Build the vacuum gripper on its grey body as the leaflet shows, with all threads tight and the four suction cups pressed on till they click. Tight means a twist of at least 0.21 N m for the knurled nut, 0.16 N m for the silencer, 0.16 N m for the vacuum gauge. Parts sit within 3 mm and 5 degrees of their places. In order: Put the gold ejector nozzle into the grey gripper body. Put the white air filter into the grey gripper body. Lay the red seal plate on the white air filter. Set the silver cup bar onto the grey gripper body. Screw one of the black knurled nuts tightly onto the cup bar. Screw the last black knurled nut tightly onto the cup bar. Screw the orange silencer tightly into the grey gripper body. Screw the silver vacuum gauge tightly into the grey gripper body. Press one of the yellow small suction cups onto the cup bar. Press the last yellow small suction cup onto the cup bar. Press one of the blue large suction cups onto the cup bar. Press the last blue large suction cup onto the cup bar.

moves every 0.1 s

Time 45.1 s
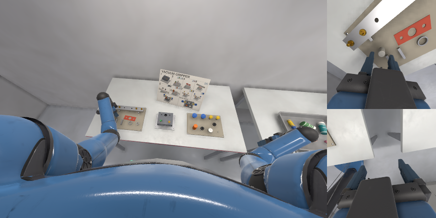C560 R670692289500600500599500490094e597641257 L395713360500600500560500420042e428645288 E506559

L500513501
L500507500
L500503500
hold
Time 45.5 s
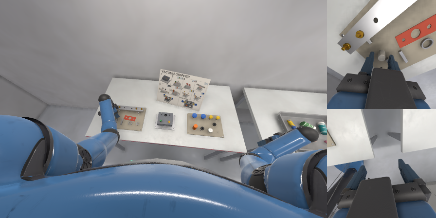C560 R670692289500600500599500490094e597641257 L396717360500600499560500420042e427644288 E506559

L500500500
hold
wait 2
L500500500500501500460
L500500500500501500460
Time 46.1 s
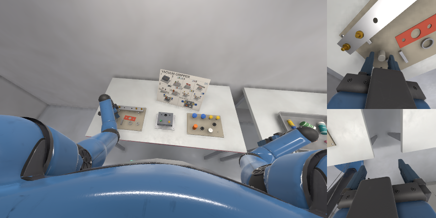C560 R670692289500600500599500490094e597641257 L396718360500600500559500419042e427644288 E506559

L500500500500500500460
hold
L500499500500500500464
hold
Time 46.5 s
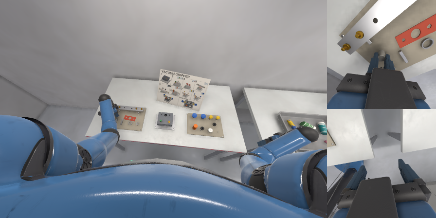C560 R670692289500600500599500490094e597641257 L396718360500600500559500420020e427644288 E506559

hold
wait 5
L500490499
L500478499
L503467499
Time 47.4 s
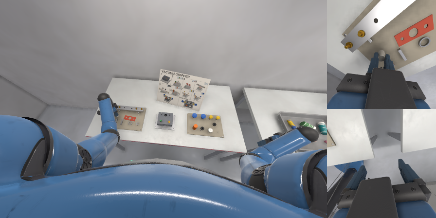C560 R670692289500600500599500490094e597641257 L396713360500600500559500420020e428645287 E506559

L509461499500501500500
L526470498500503500500
L542483498500504499500
L551490497499505499500
